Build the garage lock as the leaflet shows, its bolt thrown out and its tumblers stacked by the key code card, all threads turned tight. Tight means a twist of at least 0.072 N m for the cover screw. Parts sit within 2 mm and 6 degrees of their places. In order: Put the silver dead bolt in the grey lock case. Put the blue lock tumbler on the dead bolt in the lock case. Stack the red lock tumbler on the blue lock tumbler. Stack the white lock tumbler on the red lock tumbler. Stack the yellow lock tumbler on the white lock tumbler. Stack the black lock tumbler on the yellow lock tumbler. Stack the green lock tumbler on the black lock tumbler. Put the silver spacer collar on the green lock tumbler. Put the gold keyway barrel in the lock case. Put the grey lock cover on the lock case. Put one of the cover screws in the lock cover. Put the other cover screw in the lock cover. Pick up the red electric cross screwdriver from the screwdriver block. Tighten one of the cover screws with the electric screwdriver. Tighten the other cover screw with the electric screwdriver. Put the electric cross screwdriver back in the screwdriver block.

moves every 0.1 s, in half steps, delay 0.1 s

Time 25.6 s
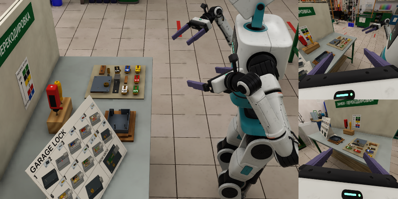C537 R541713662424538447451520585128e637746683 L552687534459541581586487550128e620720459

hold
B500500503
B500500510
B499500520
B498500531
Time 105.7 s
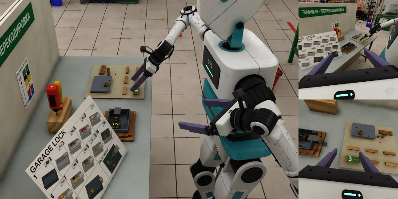C537 R479753618440580502503500600091e558682678 L535687475437541566567487573128e622720424

R507512526
R503508510
R502504504
hold
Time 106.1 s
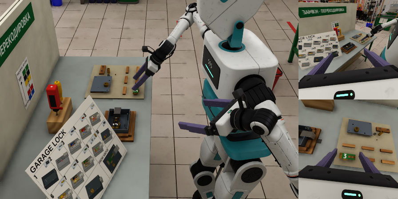C537 R480754621440580502503500600091e561680679 L535687475437541566567487573128e622720424

hold
R498510500
R498522498
R498528498
R500528500
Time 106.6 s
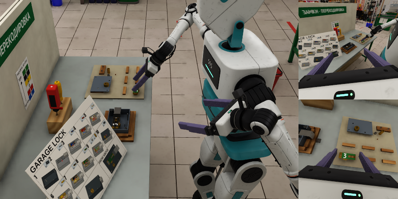C537 R480757620440580503503499600091e560681679 L535687475437541566567487573128e622720424

R500524500
R500514500
R500506500
hold
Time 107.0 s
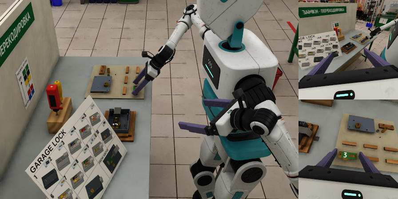C537 R479761621440580503504499600091e559682678 L535687475437541566567487573128e622720424

hold
R500500500498500500460
R500500500498500500460
R500500500500500500460
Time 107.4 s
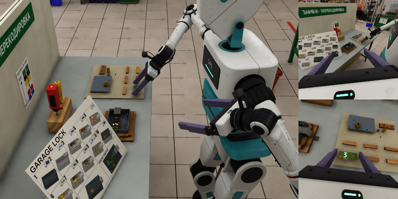C537 R479761621440580502504500600087e559682678 L535687475437541566567487573128e622720424

R500500500500500500460
R500500500500500500490
R500500500500500500490
R500500500500500500490
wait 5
R500492498
R500482496
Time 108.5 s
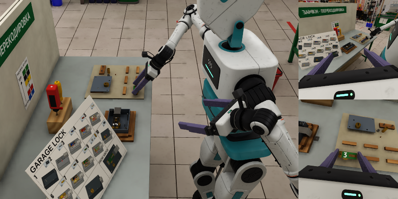C537 R479761620440580502504500600077e559682678 L535687475437541566567487573128e622720424

R497466488
R491454474
R484454451
R479460433
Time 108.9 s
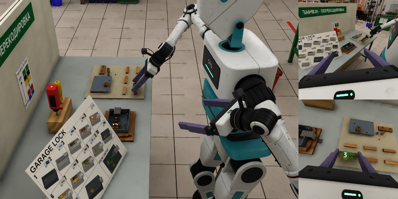C537 R478753616440580502504500600077e554683677 L535687475437541566567487573128e622720424

R476476419e402538459
R473490409
R471496404
R471500404
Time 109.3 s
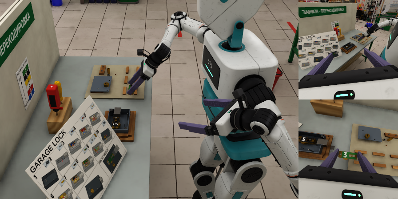C537 R473749598440580502504500600077e532692666 L535687475437541566567487573128e622720424

R471500404
R473500403e418522410
R473500403
R473500405
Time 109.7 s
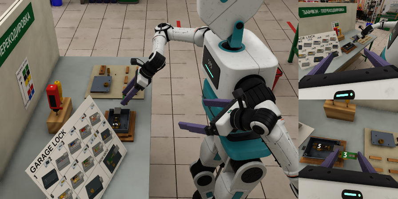C537 R466749576440580502504500600077e513698647 L535687475437541566567487573128e622720424

R473500407
R474502411
R480506425
R483508441
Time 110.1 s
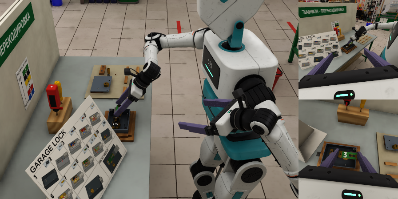C537 R460750555440580503504500600077e504701628 L535687475437541566567487573128e622720424

R488506461
R493504478
hold
R500502498
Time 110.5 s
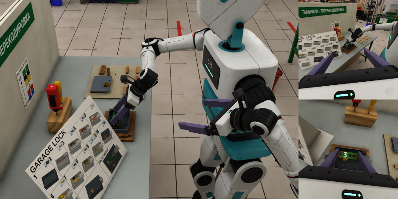C537 R458751549440580502504500600077e503702622 L535687475437541566567487573128e622720424

hold
hold
hold
R500502500
R500508500
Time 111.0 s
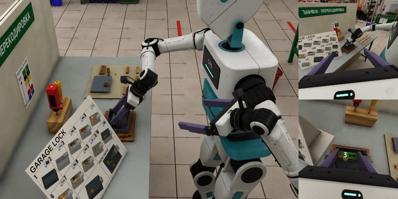C537 R458751549440580502503500600077e503703622 L535687475437541566567487573128e622720424

R502510500
R502510500
R500512500
R500512500
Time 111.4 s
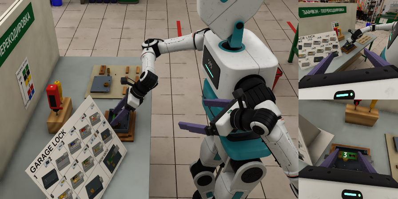C537 R458754549440580502504500600077e503704622 L535687475437541566567487573128e622720424

R500510500
R500510500
R500510500
R500510500
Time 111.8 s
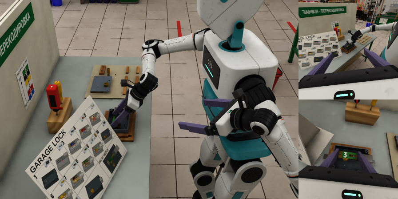C537 R458756549440580502504500600077e504705622 L535687475437541566567487573128e622720424

hold
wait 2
R500500500500500500510
R500500500500502500506
hold
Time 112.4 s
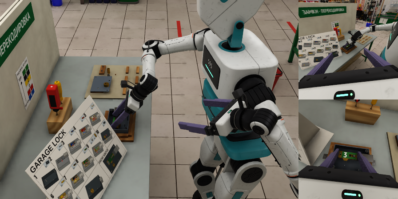C537 R458757549440580502504500600077e504705622 L535687475437541566567487573128e622720424

hold
hold
hold
hold
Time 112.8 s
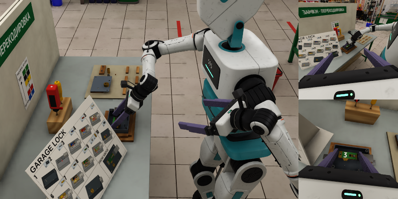C537 R458757549440580502504500600083e504705622 L535687475437541566567487573128e622720424

hold
R500490500
R500478502
R500462506e494476506
R499452514500500500460
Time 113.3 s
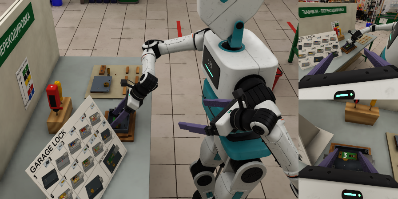C537 R458754549440580502504500600083e503703623 L535687475437541566567487573128e622720424

R500454536500506500460
R499464560500514500460
R500480582502524500464
R499494594502532500500e512474547
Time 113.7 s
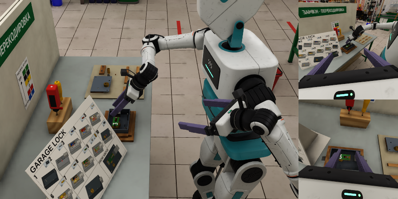C537 R458744559440580507511501599042e504699630 L535687475437541566567487573128e622720424

R499504600502536500500e514472549
R497506604502538502500e518476549
R497506604502538500500e520478547
R497506604502538500500e522484543
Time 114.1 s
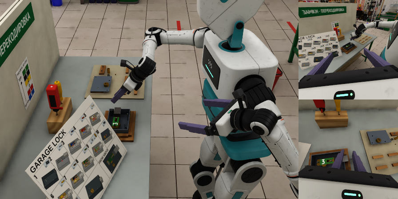C537 R458745581443579523538500593034e508693641 L535687475437541566567487573128e622720424

R495506602502536500500e524492541
R493506602502536500500
R491506602502538502500
R491506600502538502500
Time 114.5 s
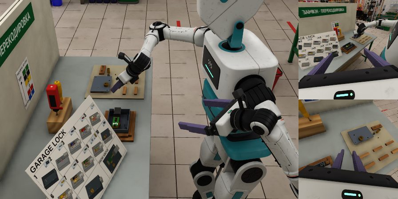C537 R457746604452579539562499578034e514692650 L535687475437541566567487573128e622720424

R487504599502536500500
R485504599502536500500
R483506597502538502500
R479506595502538502500
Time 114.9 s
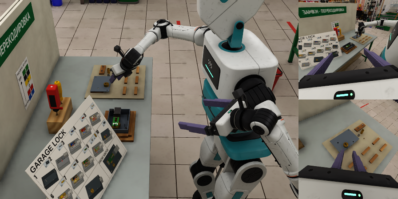C537 R454748626464578552582499557034e519692655 L535687475437541566567487573128e622720424

R475504595502536502500e504490506
R473506593502536502500
R470508587502534502500
R468514578502528500500
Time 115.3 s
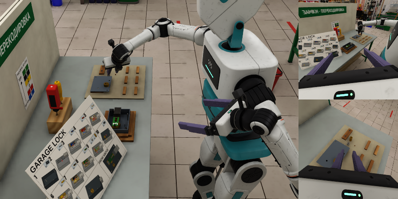C537 R449749647480577561595499532034e518691655 L535687475437541566567487573128e622720424

R471522567502520502500
R475528551500510502500
R482526531500504502500
R487518517
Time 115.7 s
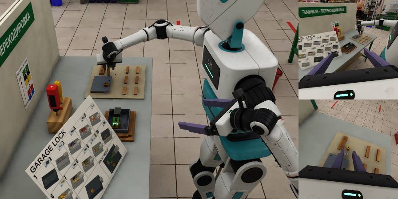C537 R443754661489577563598500518034e517693653 L535687475437541566567487573128e622720424

R494508506
hold
hold
hold
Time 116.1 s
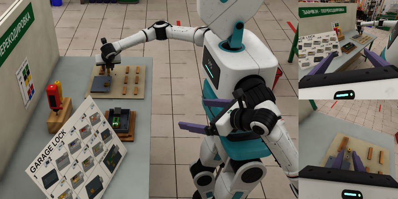C537 R442756662488577563598500518034e517693653 L535687475437541566567487573128e622720423

R500512500
R500522500
R500530500
R500530500
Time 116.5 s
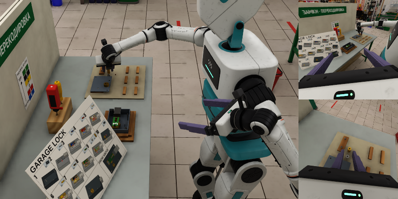C537 R442759662488577563598500519034e516695652 L535687475437541566567487573128e622720423

R500524500
R500514500
R500506500
hold
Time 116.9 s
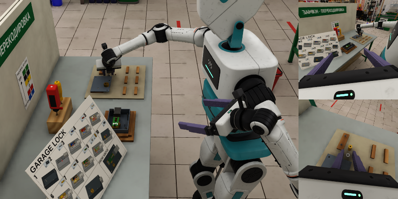C537 R442763662488577563598500519034e516696651 L535687475437541566567487573128e622720423

hold
R500500500500500498466
hold
hold
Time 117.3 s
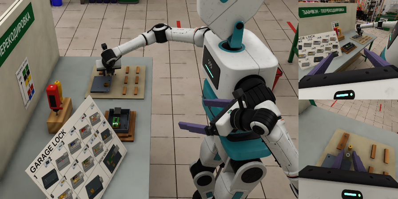C537 R442764662489577563598499519034e516696651 L535687475437541566567487573128e622720423

hold
hold
hold
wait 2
R500492500
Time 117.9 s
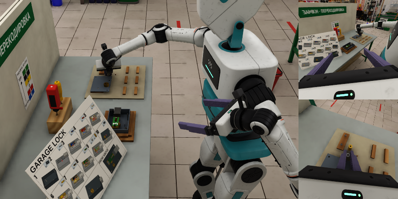C537 R442763662489577563598499519015e516696651 L535687475437541566567487573128e622720423

R502480498
R506462490
R513448479500498500500
R520446459500492500500
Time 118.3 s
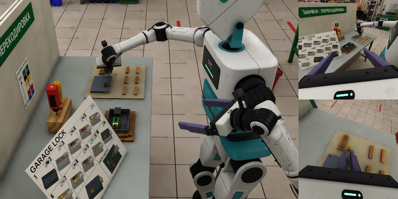C537 R443756660488577563598500520015e517694653 L535687475437541566567487573128e622720423

R527454439500486500500
R530472423500476500500
R530488411500470498500
R531498405500466498500
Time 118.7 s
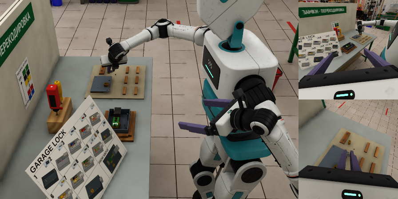C537 R449749644476576560593500536015e519692655 L535687475437541566567487573128e622720423

R527502401500464498500e492498492
R523502399500464498500
R519502397500464498500
R517502397498464498500
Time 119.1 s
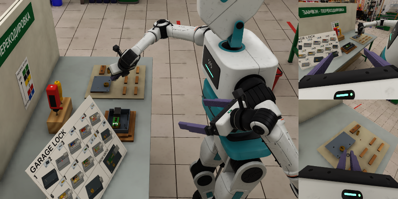C537 R455749619460576550578499563015e516692652 L535687475437541566567487573128e622720424

R513502397498464500500
R511502394500462500500e474502465
R509500394500462500500e470484462
R507500394498464500500e470484458
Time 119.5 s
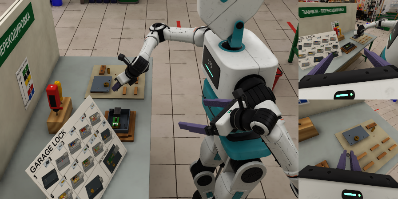C537 R457749595447576537557500582015e510692645 L535687475437541566567487573128e622720424

R507500394498464498500e472496455
R505500394500464498500e474504453
R503500394500464500500e476502453
R501500392498462500500e479498449
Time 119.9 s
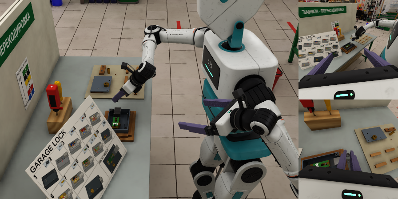C537 R458749575440577523535499594015e504692634 L535687475437541566567487573128e622720424

R501500394498462500500
R501502396498466500500
R501504402500470500500
R500506416500476500500
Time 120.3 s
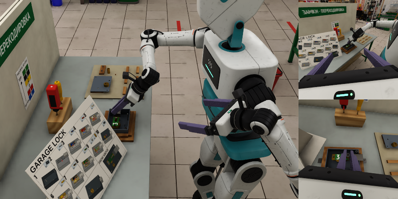C537 R458749552437577507510499599015e500692622 L535687475437541566567487573128e622720424

R499508434498484500500
R500508458
R499506476
R501502490
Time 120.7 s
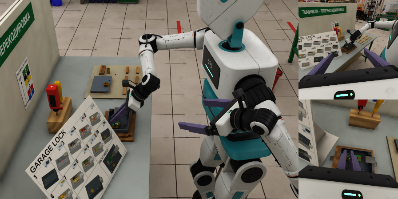C537 R458751541436577502503500600015e499694615 L535687475437541566567487573128e622720424

hold
R500500500
hold
hold
R500504500
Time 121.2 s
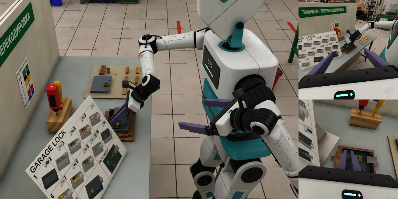C537 R458751541436577502503500600015e499694614 L535687475437541566567487573128e622720424

R500508500
R498510500
R498508500
R500508500
